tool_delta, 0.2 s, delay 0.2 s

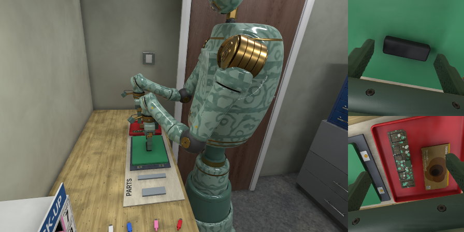R -177 446 979, 0 100 -1, -20 1 98, 110. L -95 488 776, 0 100 0, -20 0 98, 88. Base. Camera 549, 3 40 92, 100 -6 0

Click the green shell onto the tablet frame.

R499500500 L480460443499500500522 B500500500
